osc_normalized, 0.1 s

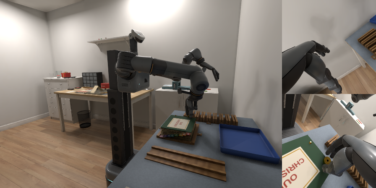R 534 -242 74, 0 1 -100, -33 94 1, 30, tips 17 24 124, 26 70 125, 6 70 125, -13 40 67. L 599 154 233, 0 0 -100, -100 0 0, 96, tips 17 13 122, 29 -106 123, 6 -107 125, -18 -107 121. Base. Camera 655 -1052 348, -46 87 -19, 89 46 -3

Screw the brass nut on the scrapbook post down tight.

[0.001, 0.002, 0.006, 0.003, 0.005, 0.306, 0.37, 0.000, 0.000, 0.000, 0.000, 0.000, 0.000, 0.000, 0.000, 0.000, 0.000, 0.000, 0.000, 0.000, 0.000, 0.000, 0.000, 0.000, 0.000, -1.00, 0.000, 0.000, 0.000, 0.000, 0.000, 0.000, 0.000, 0.000, 0.000, 0.000, 0.000, 0.000, 0.000, 0.000, 0.000]
